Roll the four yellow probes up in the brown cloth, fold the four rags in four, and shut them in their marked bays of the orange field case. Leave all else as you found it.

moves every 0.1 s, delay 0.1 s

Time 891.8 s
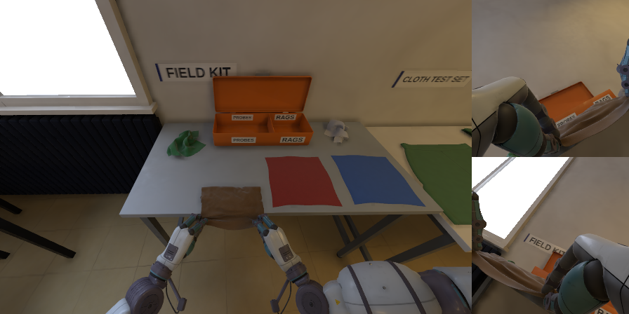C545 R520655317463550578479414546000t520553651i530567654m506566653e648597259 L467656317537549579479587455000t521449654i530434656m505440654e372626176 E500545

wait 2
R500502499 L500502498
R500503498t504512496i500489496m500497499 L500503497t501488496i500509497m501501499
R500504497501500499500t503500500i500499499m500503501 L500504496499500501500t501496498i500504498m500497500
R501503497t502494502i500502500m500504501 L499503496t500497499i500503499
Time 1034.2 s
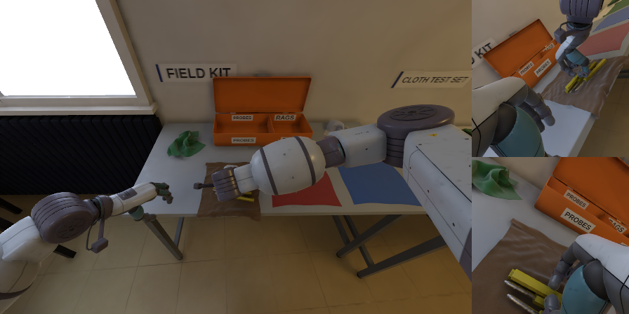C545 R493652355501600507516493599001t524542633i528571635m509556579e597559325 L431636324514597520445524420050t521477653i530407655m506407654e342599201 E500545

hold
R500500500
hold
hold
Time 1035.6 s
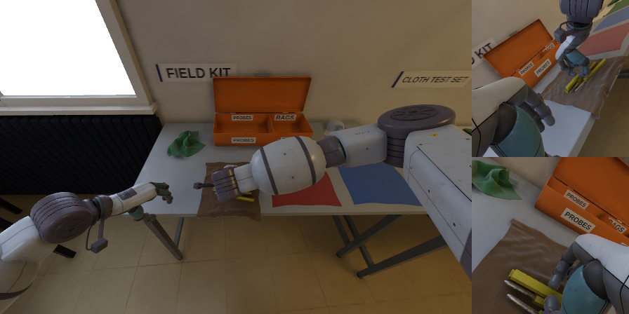C545 R493651355501600507516493599003t524541633i527572636m509556579e597559324 L431636324514597520445524420050t521477653i530407655m506407654e342599201 E500545

hold
Rt500499500m500499502
Rt500501500i499502500m500499507
Rt500501500i499502500m500498509
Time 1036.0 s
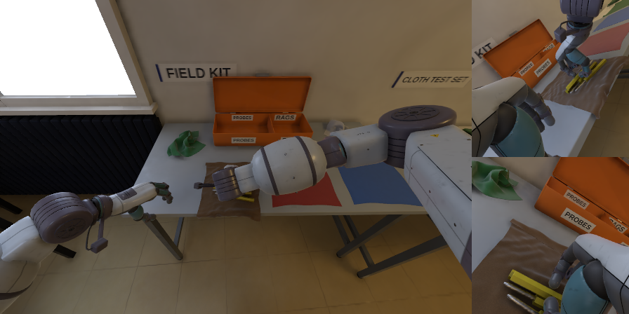C545 R493651355501600507516493599006t524539633i527575636m509555580e597559324 L431636324514597520445524420050t521477653i530407655m506407654e342599201 E500545

Rt500499500i499503500m500499509
Rt500499500m500500507
hold
hold
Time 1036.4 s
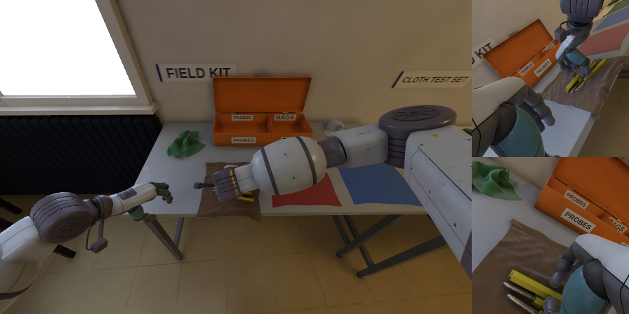C545 R493651355501600507516493599007t524539633i526578636m509554591e597559324 L431636324514597520445524420050t521477653i530407655m506407654e342599201 E500545

Rm500501501
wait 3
R500497500
R501494500
R502488500
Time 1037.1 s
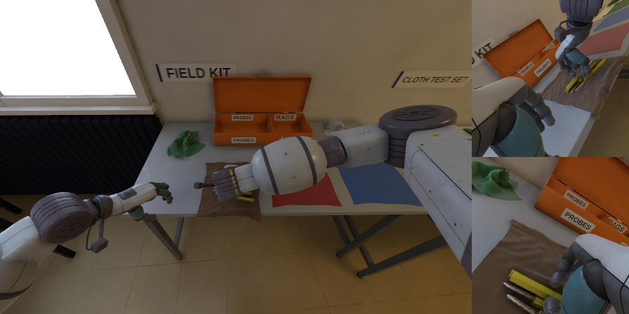C545 R493651354501600507516493599008t524538633i526578636m509555593e597559324 L431636324514597520445524420050t521477653i530407655m506407654e342599200 E500545

R504485499499500499500t500501500i500499500
R511486496e511487497
R519491493t500502500i500498500
R524495492499499500500t500501499i500498499
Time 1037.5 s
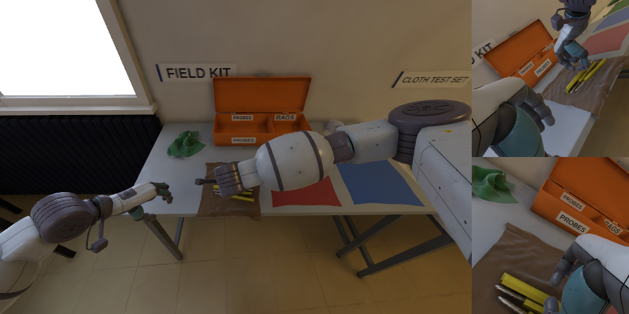C545 R498645353501600506516493599006t524539633i526577636m509555593e602555323 L432636324514597520445524420050t521477653i530407655m506407654e343599201 E500545

R525498491t501503499i501496498m500500497
R525498492498500500500t500502500i500498500m500500501e524494488
R525498491498500500500t500501500i500499500m500500501e525493487
R525498492t500499501i500500501e525493486
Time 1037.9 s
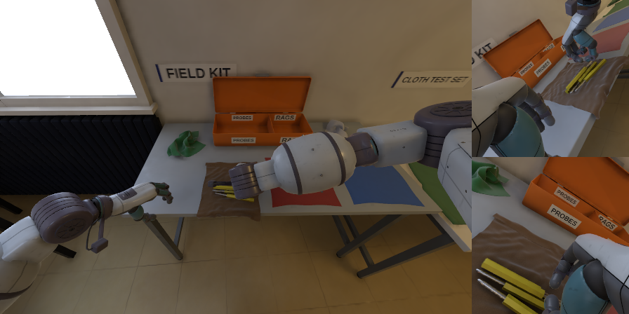C545 R506644350501600505515495599002t524542633i527574635m509554592e610554319 L431636324514597520445524420050t521477653i530407655m506407654e342599201 E500545

R525499490499499500500t500503500i500498500e525495485
R524501490t500501500e524496485
R524503488498499501500t500503499i500497499m500500496e523498483
R522506488t500502500i500498500m499500500e522499484
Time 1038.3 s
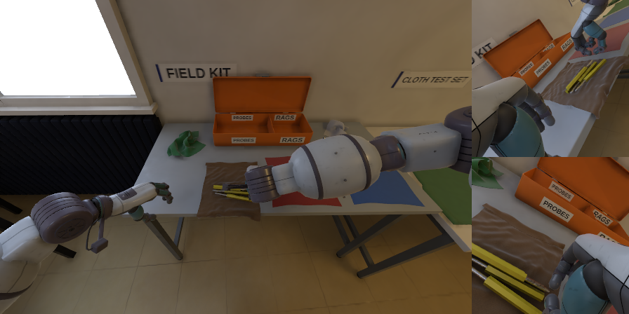C545 R516644346501600504514496599000t524543633i527573635m509555592e620551313 L431636324514597520445524420050t521477653i530407655m506407654e342599201 E500545

R521508486497499500500t499500500i500499500m500500501
R518508487t500502499i500498499m500499500
R515505490t500502500i500498500m500500501
R511505493499500500500t500504501i500496501
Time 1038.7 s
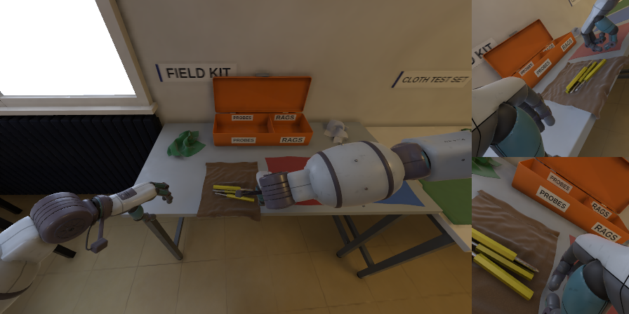C545 R524647341501600501513499599000t524545632i527571635m509554591e629551306 L431636324514597520445524420050t521477653i530407655m506407654e342599200 E500545

R508504495i500496501
R504502497499499500500t500504500i501496500
Rt500504500
Rt500501499i500498499m500500499
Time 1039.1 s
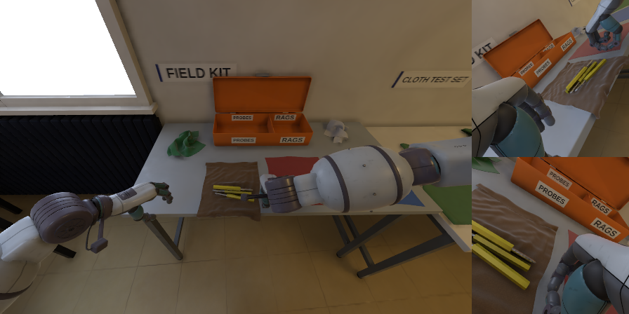C545 R527648339500600500512500599000t524549633i528567636m508554593e632552303 L431636324514597520445524420050t521477653i530407655m506407654e342599201 E500545

Rt500501499i500497499m500500496
Rt500501499
R498501499m500500496
R497503498499501501500m500500497
R496504498498501501500m500500497
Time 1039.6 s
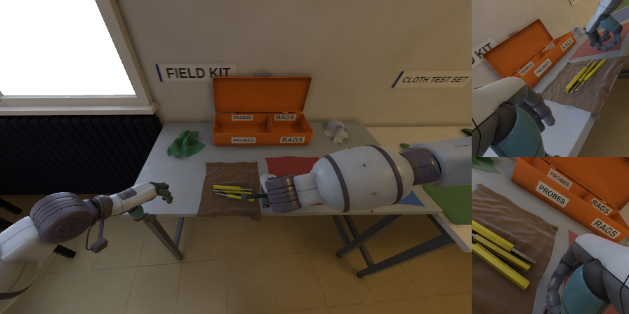C545 R527648339500600500512500599000t524549633i528565636m508554588e632552303 L431636324514597520445524420050t521477653i530407655m506407654e342599201 E500545

R496504498498500500500
R496503498
R496504498499500500500e496499504
R496504498498500501500
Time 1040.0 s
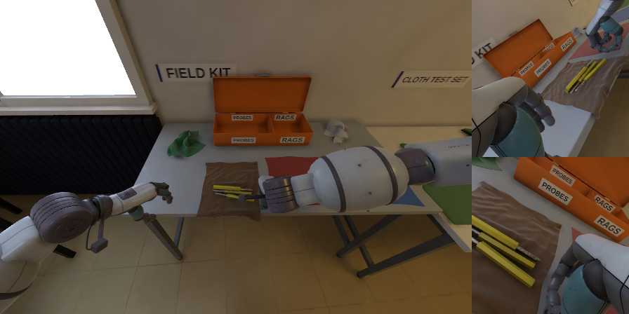C545 R525650338500600497512503599000t524549633i528565636m509554586e631553304 L431636324514597520445524420050t521477653i530407655m506407654e342599201 E500545

R496504498
R497505498
R497505499499500500500
R497505500
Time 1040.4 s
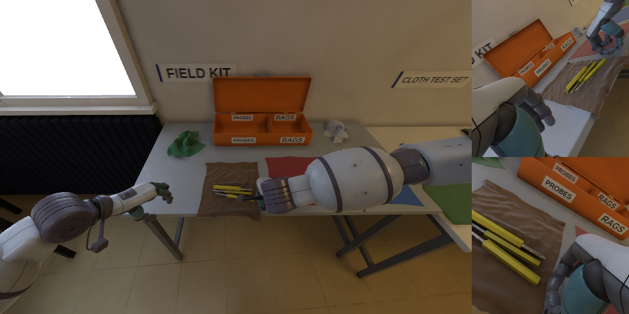C545 R524652337499600496512505599000t524549633i528565636m509554586e629554306 L431636324514597520445524420050t521477653i530407655m506407654e342599201 E500545

R497505501
R497505501
R497505502
R497504503
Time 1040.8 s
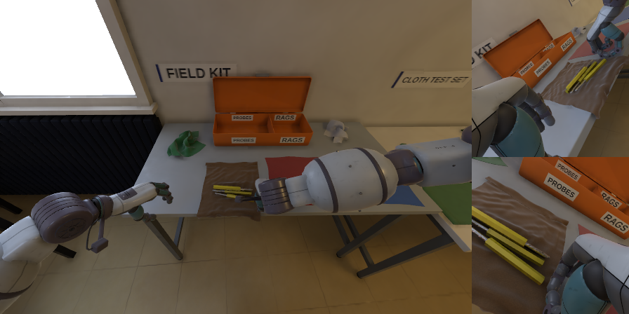C545 R523654337499600495512505599000t524549633i528565636m509554586e628555306 L431636324514597520445524420050t521477653i530407655m506407654e342599201 E500545

R497502504
R496501505
R496500505
R497500505
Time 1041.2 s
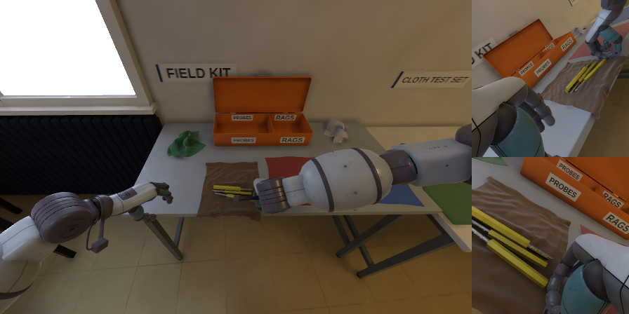C545 R521655339499600495512505599000t524549633i528565636m509554586e626556308 L431636324513597520445524420050t521477653i530407655m506407654e342599201 E500545

R497500505
R497500505i500499499
R497500506e495497504
R497500505
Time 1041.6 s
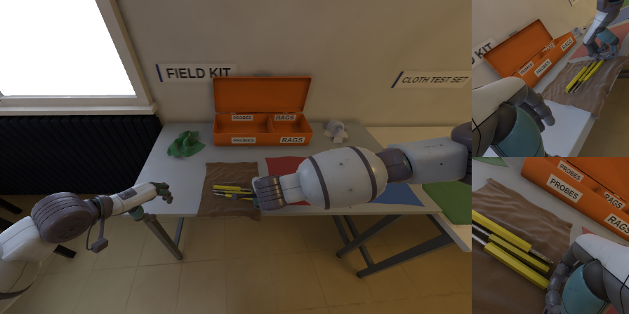C545 R520655341499600495512505599000t524549633i528565636m509554586e625556309 L431636324513597520445524420050t521477653i530407655m506407654e342599201 E500545

R498500503
R499500501
hold
hold
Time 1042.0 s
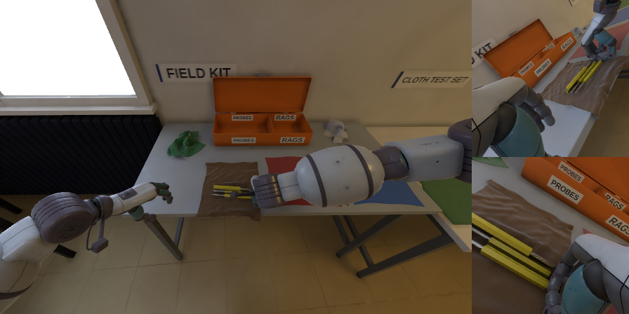C545 R519655342499600495512505599000t524549633i528566635m509554586e624556310 L431636324514597520445524420050t521477653i530407655m506407654e342599201 E500545

R502498498
R503497497
R506494494501499500500
R507492492503498500500
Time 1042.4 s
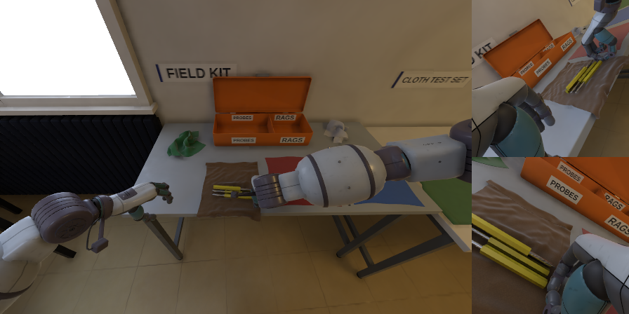C545 R520654341499600495512505599000t524549633i528566635m509554586e625555309 L431636324514597520445524420050t521477653i530407655m506407654e342599201 E500545

R507490489506495500500t500500499i500501499m500500501
R506490487509492501500t500499500i500502500m500500503
R506489487510490501500t500495500i499507500m500502504e517497486
R506489487510490501500t500498500i499504500m500501504e517497485
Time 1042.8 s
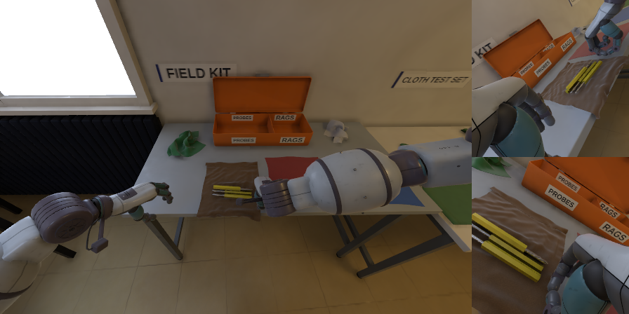C545 R522651338499600503506497600000t524548633i528567635m509554587e630555305 L431636324514597520445524420050t521477653i530407655m506407654e342599201 E500545

R505489488511490501500t500496500i499505500e516498485
R505490488511490501500t500498500m500500502
R505491487511489501500t500495500i499505500m500499502
R505490487510490501500t501498500i500502500
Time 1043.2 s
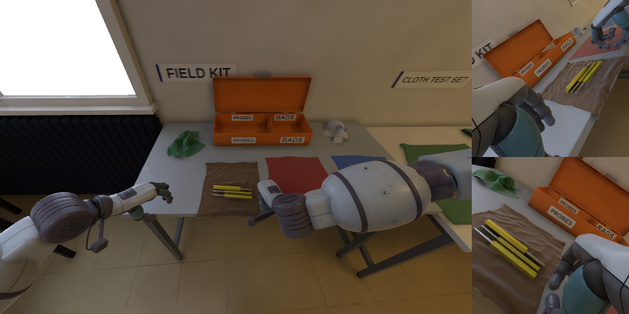C545 R525646334497598518491482598000t524544633i527573635m509555591e637553299 L431636324514597520445524420050t521477653i530407655m506407654e342599200 E500545

R505491488509491501500t500496500i499504500m500499501e519508476
R504493491508492501500t500498500i500502500e519513474
R503495493506494501500t500496500i500504500e515511478
R502497496504496501500i500502500
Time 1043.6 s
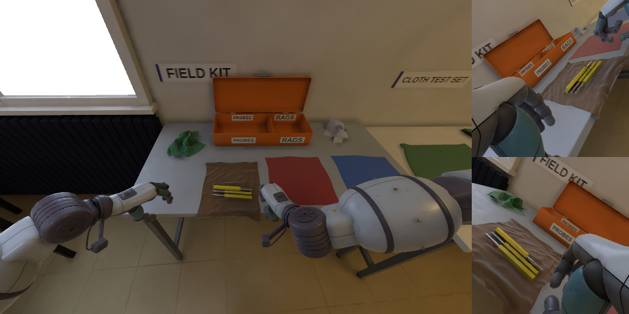C545 R526642329493595530479469593005t524540633i526577635m509554593e644556290 L431636324514597520445524420050t521477653i530407655m506407654e342599201 E500545

R501498499
hold
hold
hold
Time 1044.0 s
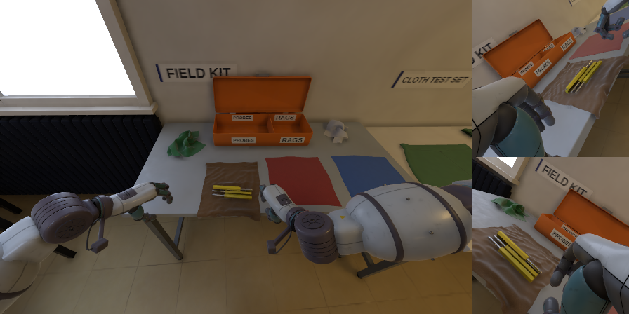C545 R527641329491594533476466591009t524538633i526579635m509554593e647557286 L431636324514597520445524420050t521477653i530407655m506407654e342599201 E500545

hold
Rt500496505i499505507m500500505
Rt500483516i499520517m499504525
Rt501469520i501538518m497530550
Rt500459512i503538509m497558551
Rt499470504i505527500m499568531
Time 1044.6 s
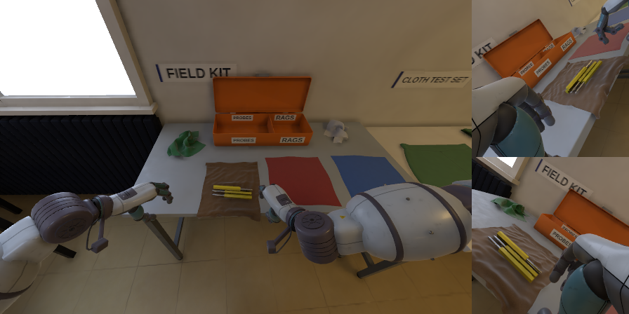C545 R527641329491594533476466591041t525520649i525603653m507561623e647557286 L431636324514597520445524420050t521477653i530407655m506407654e342599201 E500545

Rt497483499m500538511
Rt497492498m500521501
hold
Rm500506499
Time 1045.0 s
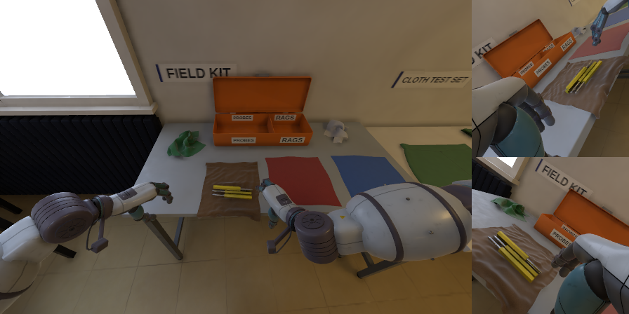C545 R527641329491594533476466591119t522488652i530630653m506627655e647557286 L431636324514597520445524420050t521477653i530407655m506407654e342599201 E500545

Rt500499500
hold
hold
hold
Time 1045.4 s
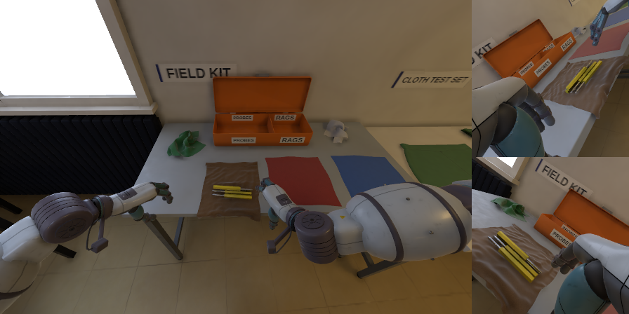C545 R527641329491594533476466591119t521486652i530630653m505630654e647557286 L431636324514597520445524420050t521477653i530407655m506407654e342599201 E500545

R500501497502499500500t500501500i500499500m500499500 L503501498502500499500t500501500i500499500m500499500
R499502495504498501500t500502500i500496501m500498500 L506503496504500497500t500502500m500498500
R499503491506497502500t500503501i500496501m500497500 L510505492506499495500t500503500i500498500m500497500
R498504489507495503500t500506501i500496501m500499500e508515484 L513506490509499494500t500502500m500499500
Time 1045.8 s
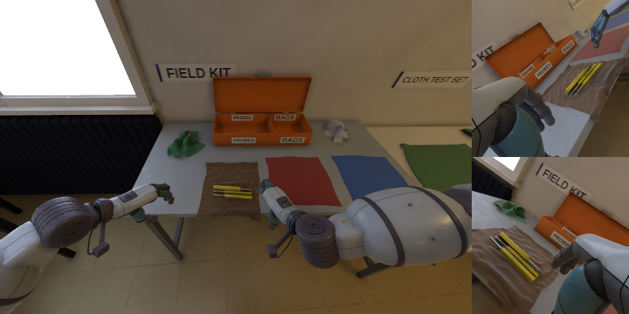C545 R526641327490593536475463589119t522488652i530627654m505629654e647559285 L433637323516596523445528421052t521478653i530406655m506405654e344600198 E500545

R498506485509494504500i500496500m500496500e510519479 L517508487512498493500t500504500i500496500m500496500
R498507483511493504500t500506500i500495500m500495500e511522475 L520509486513498491500t500501500i500499500m500499500
R498507482512492505500t499505500i500496500m500495500 L522510485514498490500t500504500i500496500m500496500
R498508483512492505500t499505500i500495500m500495500 L522511486514498490500t500501500i500499500m500499500
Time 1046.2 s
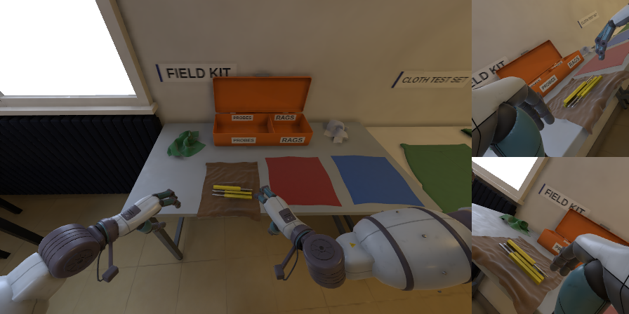C545 R525643322482587547469450581107t522495653i530621655m506624654e651566278 L441640318525589539451546426058t521481653i530403655m506403654e353609183 E500545

R496510485513493505500t500505500i500495500m500495500e506522478 L522513489515498491500t500504500i500496500m500496500
R495512487513495505500t500505500i500495500m500495500e503528478 L523515492515497491500t500501500i500499500m500499500
R494514490513496506500t500504500i500496500m500495500 L524517496514497491500t500504500i500496500m500496500
R493515493513497506500t500503500i500497500m500495500 L525519500513497492500t501501500i500499500m500499500
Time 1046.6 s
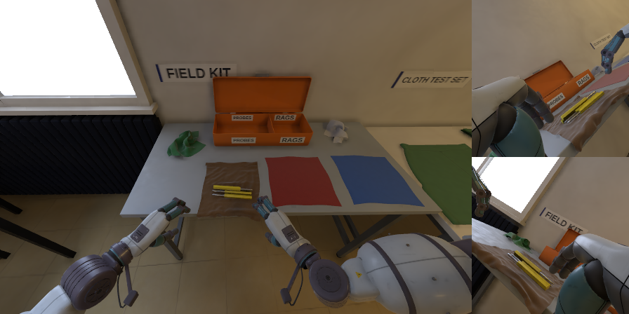C545 R523646317472576559467435568094t521501653i530615655m506618654e653575269 L450645315534575557461566436064t521484653i530400655m506399654e365615169 E500545

R491517497514498507500t500501500i500499500m500499500 L524519504513496493500t501504500i500496500m500496500
R490518500514500507500t500505500i500497500m500499500 L523520505512496493500t500502500i500499500m500499500
R490519502513501507500t500501500i500499500m500498500e479532510 L524519505512496493500t500505500i500496500m500496500
R490518502513502506500t500502500i500499500m500499500e477531511 L523519505512497493500t500501500i500499500m500499500
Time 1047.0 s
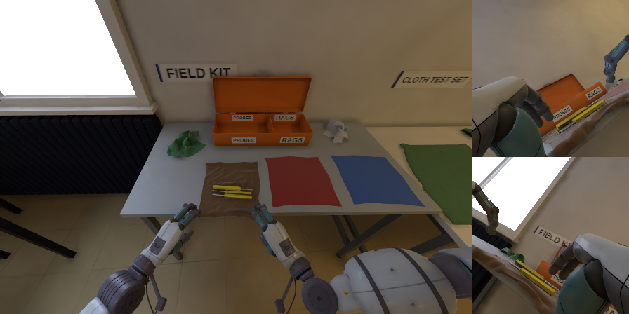C545 R518653316464558573474418552087t521505653i530611655m506614654e647589269 L462653317538557573473582449071t521488653i530396655m506396654e377626168 E500545

R490517502512502506500t500499500m500497500 L521518504511497494500t500504500i500496500m500496500
R491514502510502505500 L518514504509497495500t500502500i500498500m500498500
R494511502507501503500 L514511503506498496500t500505500i500495500m500495500
R496507501505501502500 L509507501504499497500t500504500i500496500
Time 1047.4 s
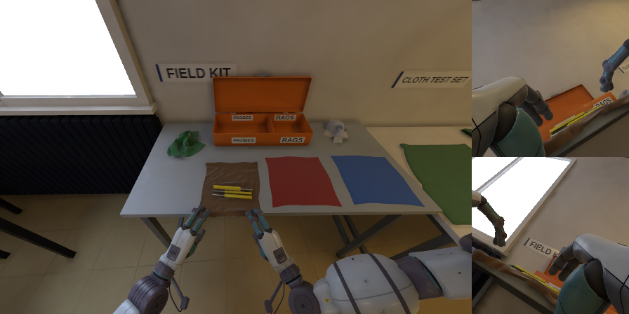C545 R515658317462545581480411540086t521505653i530611655m506612654e641598271 L469658318538545581481589459077t521491653i530393655m506393654e383631170 E500545

L504503501
L502501500501500500500
Lt500501500
hold
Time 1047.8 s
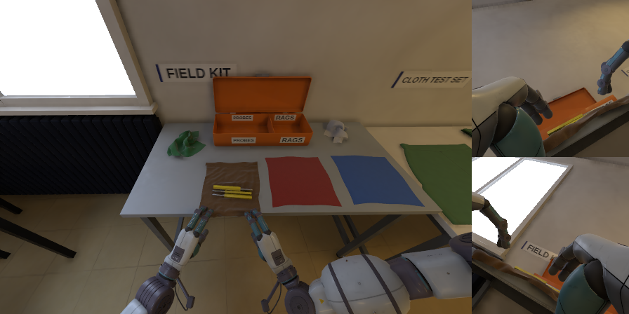C545 R514659317462542582482409538086t521505653i530611655m506612654e638601272 L471659319538542582482591462084t521494653i530390655m505390654e385634172 E500545

hold
hold
hold
L499500501
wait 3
R500500501t500501500i500499500m500499500 L500500501
R500500504 L499501503
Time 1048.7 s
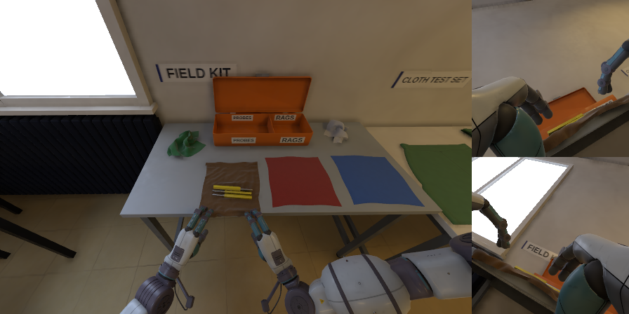C545 R514659317462542582482409538086t521505653i530611655m506612654e638601272 L470659319538542582482591462085t521495653i530390655m505390654e385634172 E500545

R500500506501500501500 L499501505501500499500t500499500
R500500506 L500500506
R500501506501500501500i500499500m500499500 L500500506501500499500m500501500
R501500506 L500500506502500499500t500495500i500503500m500502500
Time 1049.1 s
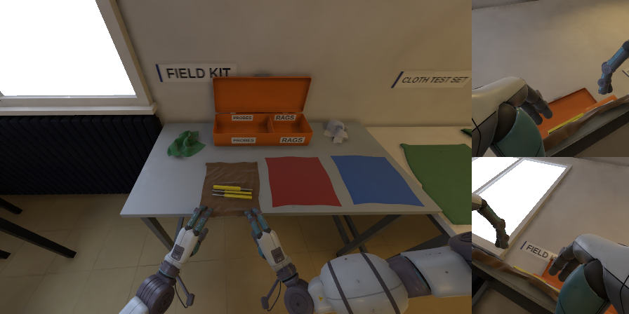C545 R514659319462541583483409537085t521505653i530611655m506611654e638601272 L470659320539541582483591463084t521495653i530390655m505390654e385634174 E500545

R501500506502500500500t500501500m500499500 L499500505t500499500i499500500m500501500
R500500506 L499500505t500495500i500503500m500502500
R500500505501500501500t500501500i500499500m500499500 L500500505501500500500t500501500i500500499m501500500
R500500505501500501500e498499505 L500501506i500500499
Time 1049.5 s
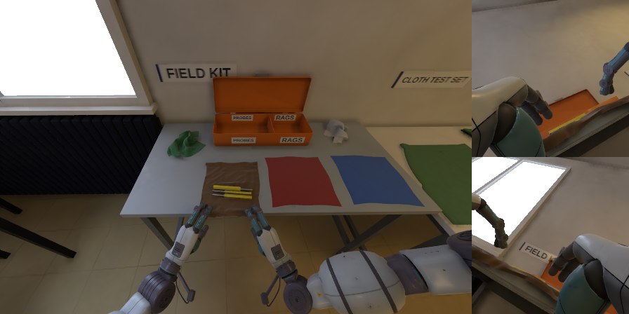C545 R515659322461539584483408535083t521506653i530610655m506610654e637601273 L470659323539539583484592464080t521492653i530391655m506391654e384635176 E500545

R501500505501500501500t500501500 L500500506502500499500i500499500
R500500506 L500500505
R500500506501500501500t500501500i500499500m500499500 L500501505i500501501m499501500
R500500506 L500501505501500500500i500501500
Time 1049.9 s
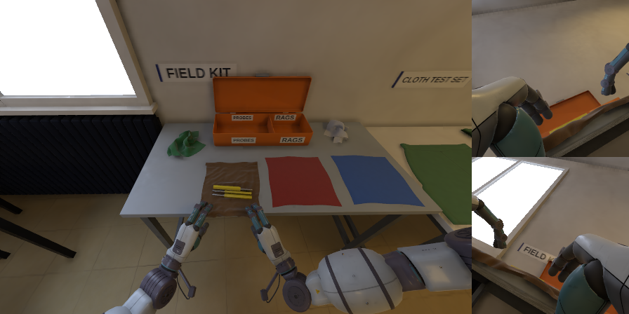C545 R515659324461538584484407534082t521507653i530609655m506609654e637601274 L470659325539537584484593466081t521492653i530391654m506391654e384636179 E500545

R500500506502500500500t500501500 L499500505t500499500i500502500
R500500506 L499500506501500499500t500495500i500504500m500501500
R500500506501500501500t500501500i500499500m500499500 L500500506501500499500t500498500i500501500m500502500
R500500506501500501500 L500500505502500499500t500495500i500504500m500503500
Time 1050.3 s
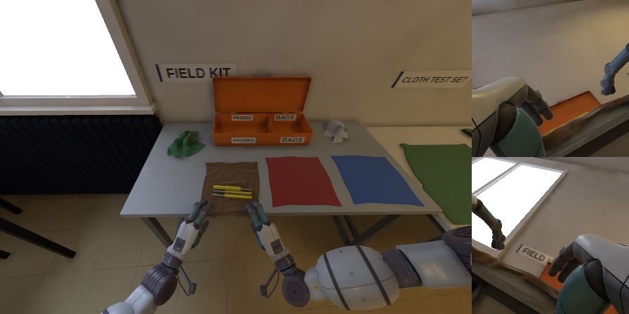C545 R515659327461536585485407532081t521507653i530608655m506609654e636601275 L470659328540536585485593468076t521490653i530394655m506392654e385637182 E500545

R500500505t500503500i500497500m500497500 L499500504502500499500t500500499i500501500m500501500
R501500505501500501500t500504500m500499500 L499499504502500499500t500501500
R501499505502500501500t500502500i500499500m500499500 L499498504t500494500i500505500m500503500
R501498505502500501500t500504500i500497500m500496500 L499497502501500500500t500498500i500501500m500501500
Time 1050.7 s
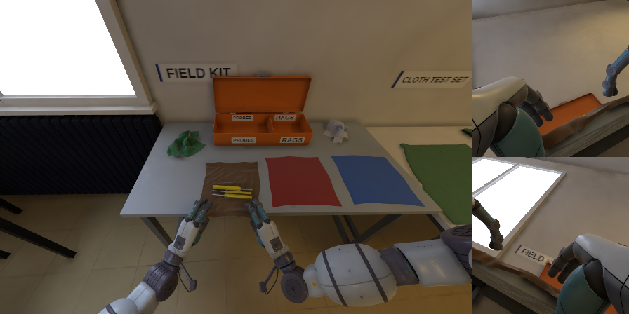C545 R515658329460534585486406531075t522510653i530606655m506607654e636601275 L470659329540533585486594470074t521489653i530396655m506394654e384638184 E500545

R501497502t500505500i500495500m500495500 L499497499t500495500i500504500m500504500
R501497499t500505500i500495500m500495500 L500497496t500496500i500505500m500505500
R501497497t500504500i500495500m500495500 L500498495499500500500m500508500
R500497496t500504500i500495500m500495500 L500497495498500501500t500496500i500505500m500505500
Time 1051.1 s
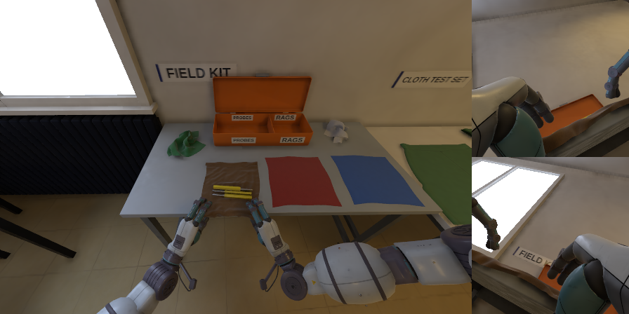C545 R515657330460532586487405529067t522515653i529601655m506602655e636601275 L469658329540532586486595471064t521484653i530401655m506398654e384638183 E500545

R500497495499500499500t500504500i500495500m500495500e502496501 L500497496498500501500t500497500i500505500m500505500
R500497494498500499500t500504500i500495500m500495500 L500497495498500501500t500497500i500505500m500505500
R500497495498500499500t500506500i500495500m500495500 L500498495t500496500i500505500m500505500
R500498494498500499500t500504500i500495500m500495500 L500498495498500501500t500496500i500505500m500505500
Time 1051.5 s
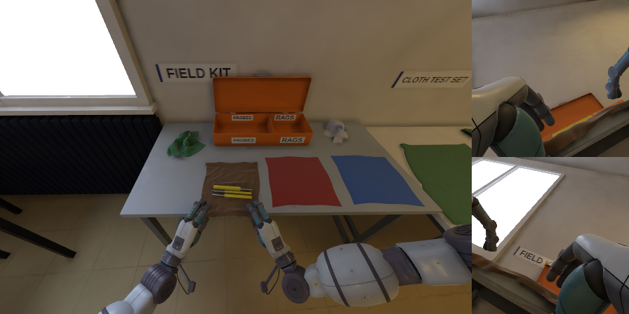C545 R515656328460534585486406530056t522519653i529595655m506596655e637600275 L469657327540535585485594468053t522480653i530407655m506406654e384637181 E500545

R500498495498500499500t500504500i500495500m500495500 L500498496498500501500t500496500i500505500m500505500
R501498496498500499500t500503500i500495500m500495500 L500497496498500501500t500496500m500505500
R501497497498500499500t500504500i500495500m500495500 L500498498498500501500t500496500i500503500m500505500
R500497498498500499500t500504500m500496500 L500498499498500501500t500496500
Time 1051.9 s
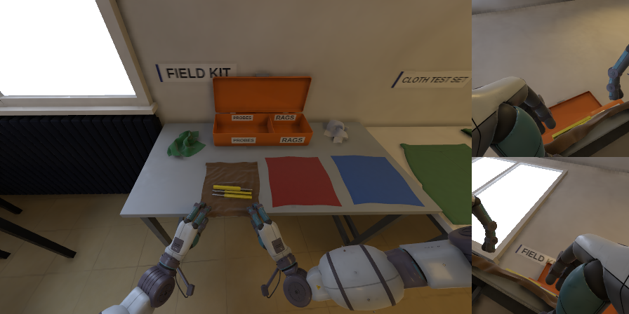C545 R516655326461537584484407534043t522525653i529588655m506588655e638599274 L469656325539538584484592465041t522474653i530414655m506413654e384636177 E500545

R500498499498500499500t500504500i500496500m500496500 L500498499498500501500t500495500i500503500m500503500
R500498500498500499500t500504500 L500498499498500501500t500495500
R500498499497500499500t500504500i500497500m500497500 L500498500498500501500t500495500i500503500m500503500
R500498499t500504500 L500498500t500498500m500501500
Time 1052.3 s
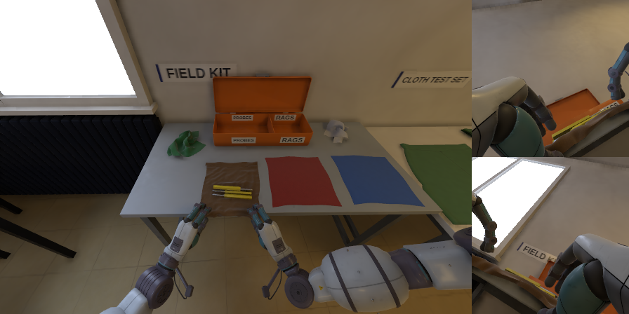C545 R516655325461540583483408536034t522529653i529584655m506584655e639598273 L469655325539541583483591463033t522470653i530416655m506416654e384635176 E500545

R500498500498500499500t499504500i501497500m500497500 L499498499498500501500t500492498i500506498m500503499
R500498500498500499500t499501500i501500500m500499500 L499498499498500501500t499498500i500502500m500502500
R500497499498500499500t500503499i500497499m500498499 L500498500498500501500m500500501
R501498499498500499500t500501500i500499500m500499500 L500498499498500501500t500496499i500502500m500501500
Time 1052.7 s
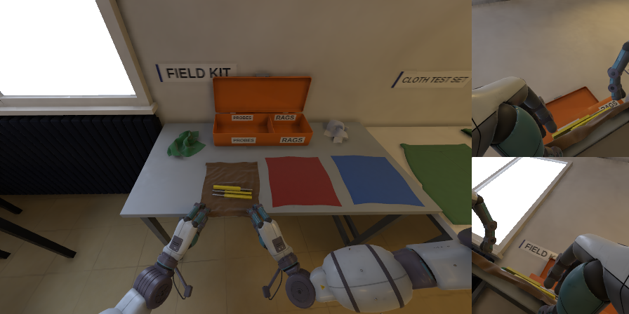C545 R516654325462543582482410539028t521533653i530581655m506581654e641596273 L469655325538544581481590460024t521464653i529421654m506419654e385635175 E500545

R501498500498500499500t500504500i500496500m500497500 L500498499498500501500t500499500i500501500m500501500
R500498500498500499500 L500498499498500501500t500497500i500502500m500504500
Rt500501500i500501500m499500500 Lt500496499i500503499m500502499
R500499499499500500500t500503500i500498500m500499500 L500499500499500500500t500501500i501500500m500501500
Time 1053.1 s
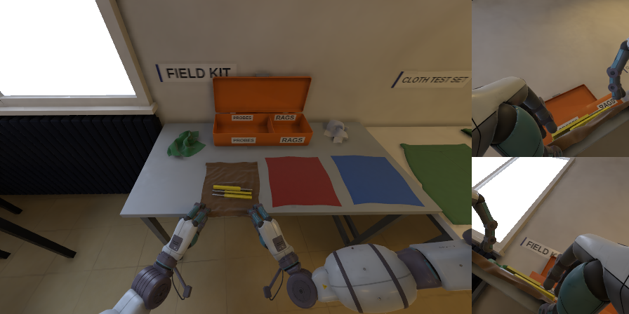C545 R516653325463546581480411542021t522537653i530578654m506578654e641595273 L469654324538547580480588458020t521462653i529422654m506421655e386635174 E500545

Rt500501500i500499500 Lt500500501i501500500m500501500
R500500500i499500500m500499500 Lt501492498i500505499m500503499
Rt500504499i500498499m500498499 Lt500501500i500499500m500501500
Rt500501500i500499500m500499500 Lt500498500i499500500m500501500
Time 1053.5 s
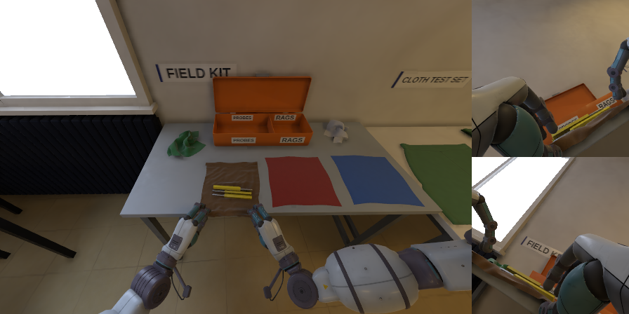C545 R516653324463547580481412542019t522538653i530577654m506578654e642595273 L469654324538547580480588457016t522460653i530424654m506423654e386635173 E500545

Rt500504499i500497500m500499500 Lt499504501i500497501m500499501
Rt500505499i500497500m500499500 Lt500502501i500499501
Rt500499500i500500501m500499500
Rt500498501i500501500m500500501
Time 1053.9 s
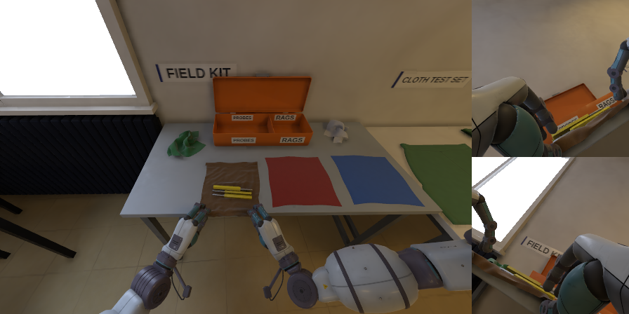C545 R516653325463547580481412542013t522542652i530574654m506576654e642595273 L469654324538547580480588457017t521460653i530423654m506423654e386635173 E500545

Rt500503500i500496499m500498500
R500499500t500500501i500498500m500498500
Rt500503501i500497501m500496500
R500499500t500499500i500501500m500499500
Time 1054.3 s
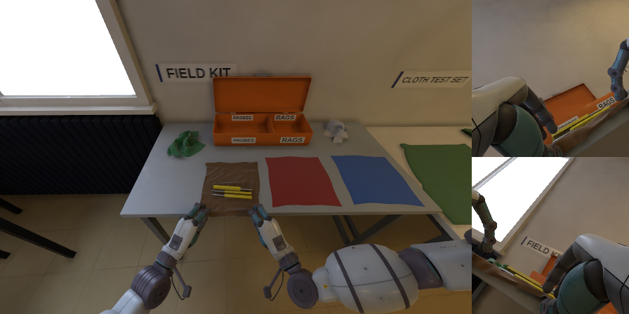C545 R516653324463547580481412542011t522542653i530573654m506574654e642595273 L469654324538547580480588457018t521462653i530423655m506423654e386635173 E500545

Rt500508498i500495498m500497499
R500499500500499500500t500503500i500496500m500497500
Rt500503501m500496501
Rt500502501i500497501m500496501
